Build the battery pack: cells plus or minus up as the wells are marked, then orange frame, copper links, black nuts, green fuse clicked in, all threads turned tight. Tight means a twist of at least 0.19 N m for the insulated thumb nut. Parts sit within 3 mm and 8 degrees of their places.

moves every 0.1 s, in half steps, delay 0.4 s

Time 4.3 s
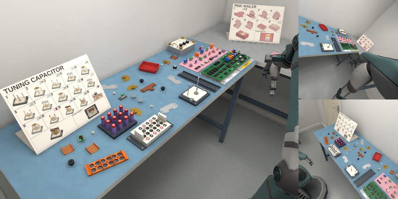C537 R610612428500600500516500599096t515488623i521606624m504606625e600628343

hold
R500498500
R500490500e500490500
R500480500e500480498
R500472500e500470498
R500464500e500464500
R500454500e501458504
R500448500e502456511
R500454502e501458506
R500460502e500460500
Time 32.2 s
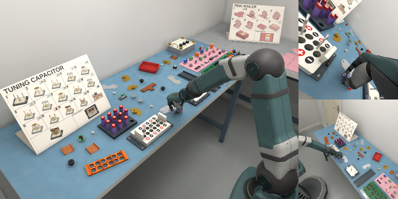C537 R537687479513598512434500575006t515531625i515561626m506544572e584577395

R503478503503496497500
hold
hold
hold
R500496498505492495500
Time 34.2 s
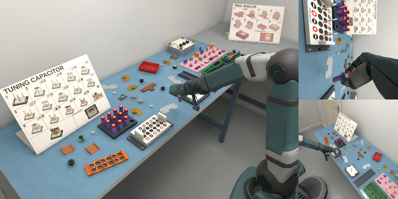C537 R540666481522576561406500534006t515531625i515561626m506544572e591570381

R445494462472520516500
R444496464474520517500
R446498464474522517500
R448498464476522515500
R458498468483520515500
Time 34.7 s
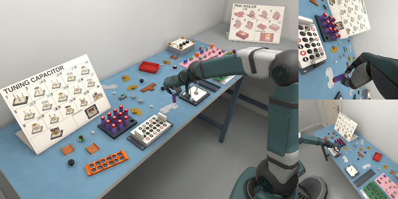C537 R531659474520592535413500548006t515531625i515561626m506544572e591569378

R469500475487516512500
R483500486492508507500
hold
hold
hold
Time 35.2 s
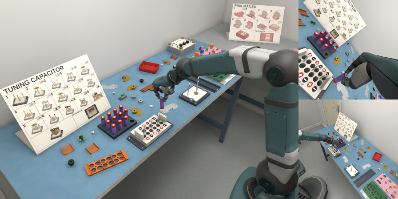C537 R517658464510599511424500565006t515531625i515561626m506544572e587570379

Rt502507498i501495498m500500498
Rt502509498i501493498m500500497
Rt501510498i501492498
Rm500500497
Rt500508498i501491497m500500497
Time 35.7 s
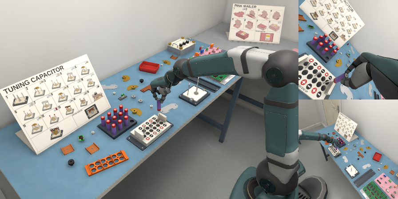C537 R515658462507599508426500568006t515531625i515561626m506544572e587570379

Rm500500497
R500502500
R500516500500502502500m500500497
R500534502497506503500
R502556502495508503500
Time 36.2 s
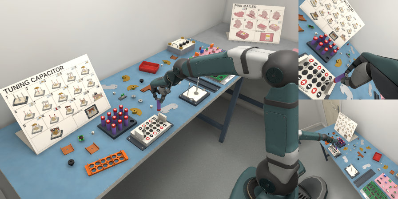C537 R515658462507599508426500568005t515532625i515561626m506544568e587570379

R502570502495510505500m500501498
R500560502497508503500
R500544500498504502500
R502534500
R502528500
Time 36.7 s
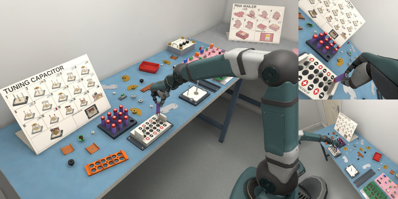C537 R515666462506600506429500570005t515532625i516560625m506544564e585571382

R502520500
R502514500
hold
R502502500
hold
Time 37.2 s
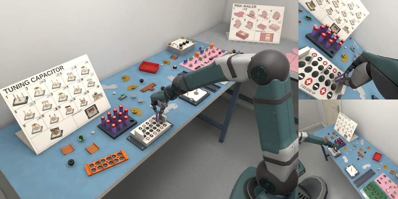C537 R515678462504600503432500573006t515532625i516560625m506545562e581574387

hold
Rt500507498i501494498
Rt500502499i500498499
Rt500499500i500501500
Rt500497500i500503500
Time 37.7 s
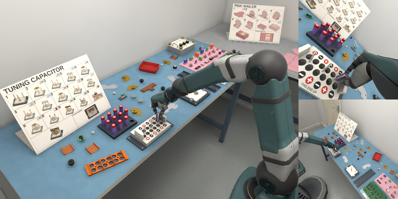C537 R516680463504600503432500573006t515532625i516560625m506545562e580574387

Rt500495500i500505500
Rt500495500i499505500m500499505
Rt500497500m500499504
Ri500501500m500499508
R500498500t500501500m500500505
R500486500m500500503
R496474499m500500502
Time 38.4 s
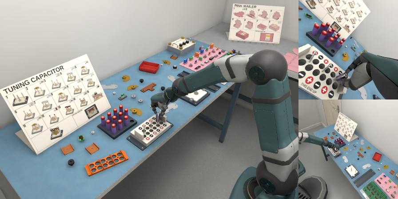C537 R516680463504600504432500573013t515527625i515566625m506545563e580574387

R482462496500498502500m500500502
R465456492500496502500m500500502
R435468488498492502500m500500502
R410486483498490502500m500500502
R394498481497488503500m500500502
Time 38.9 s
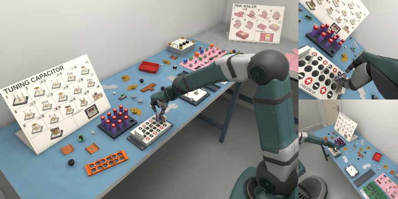C537 R515677463504600503432500573014t515527625i515567626m506544570e581574386

R392500479497490503500
R402510479497490503500
R418522482497492503500
R445536488
R471546492500498502500
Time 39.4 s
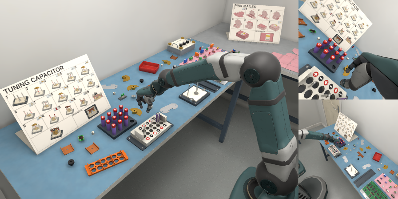C537 R496670459502600502426500567013t515527625i515567625m506543573e575576387

R489538496
R498522498
R500510498
hold
hold
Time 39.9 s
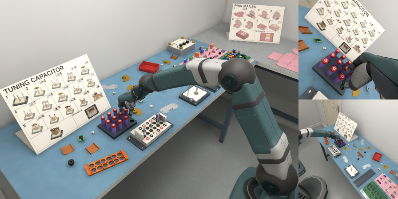C537 R478678456500600500422500563013t515527625i515567625m506543574e563583392

hold
Rt501505500i500496500
Rt501506500i500495500
Ri500495500
Rt500505500i500495500
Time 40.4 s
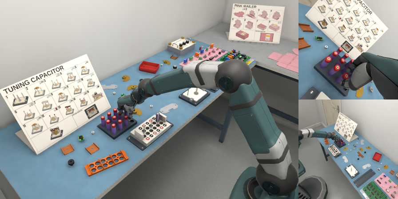C537 R478681456500600500422500563013t515527625i515567625m506543574e562584392

Rt500502499i500498499
Rt500506498i501494498m500500499
Rt500508497i501492497m500500497
R500488500
R500470500m500500497
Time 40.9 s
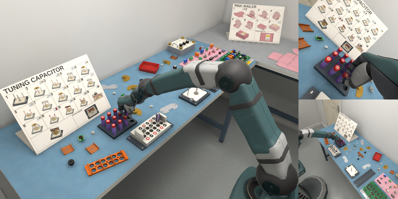C537 R478681456500600500422500563006t515532625i515563626m506543574e562584392

R502444500m500500497
R502420500m500500497
R515416499500502500500t501508498m500500497
R531426497500504500500
R559452494500506500500m500500497
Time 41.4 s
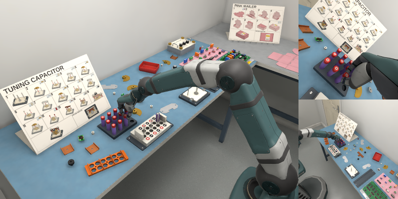C537 R478678456500600500422500563005t515533624i515561625m506544571e563583392

R583474493500508500500
R596490492498510500500
R596498492498512498500m500500497
R575502496498510498500
R549502498500506500500
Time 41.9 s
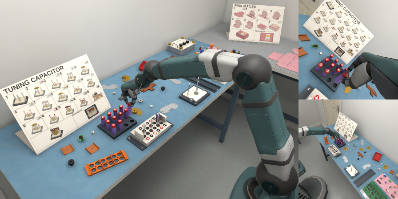C537 R485659455499600500424499565005t515533624i515561625m507544567e573576385

R527502500m500501499
hold
R502500502498500498500
hold
hold
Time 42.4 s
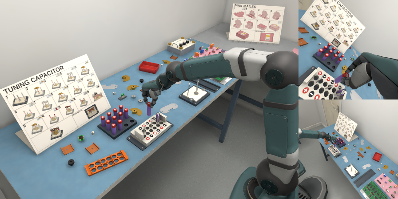C537 R506658453499600500430500572005t515533624i515561625m507544563e585570377

R509502508500502500500
R515506516500504500500
R520520523500506500500
R520536523500508500500
R513556515
